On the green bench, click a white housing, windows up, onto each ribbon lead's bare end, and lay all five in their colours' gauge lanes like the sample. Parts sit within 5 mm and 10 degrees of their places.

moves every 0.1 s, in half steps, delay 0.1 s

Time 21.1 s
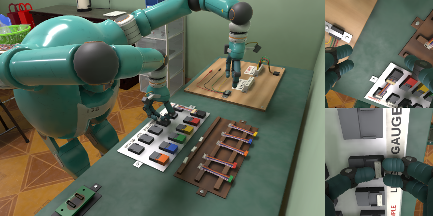C533 R489634431500600500415500553009t500486630i512512631m488513631e460552366 L559607452500600500493500400064t500542641i512461642m488461642e531545521

R546488459500498500500 Lt500489495i500502502m500502502
R563494444e491506481 Lt500503503i500501497m500501497
R570496439500498500500e495510487 Lt500503502i500502497m500502497
R573498434500498500500e499512492 Lt500503498i500502494m500502494
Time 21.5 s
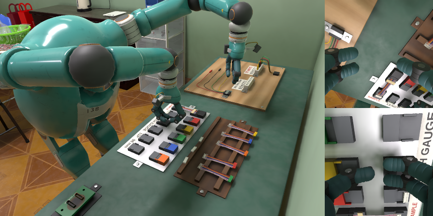C533 R500632422500600500414500552010t500486630i512513631m488513631e458552363 L559607452500600500493500400049t500533635i512467635m488467635e531545521

R573502434500496500500 Lt500497494i500502497m500502497
R574502437 Lt500495497i500502499m500502499
R568506441 Lt500488495i500508497m500508497
R557510450500498500500 Lt500499500i500502499m500502499
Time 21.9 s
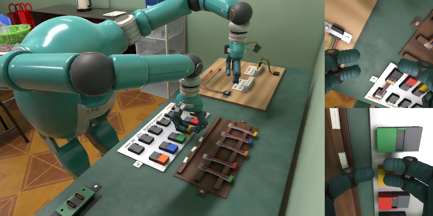C533 R516633408499600500413499550010t500486630i512513631m488513631e458556362 L559607452500600500493500400045t500532631i512470631m488470631e531546521

R542510464e508512513 Lt500495498i500504499m500504499
R523506482498498499500 Lt500505500i500496501m500496501
hold
R500502500 Li500496501m500496501
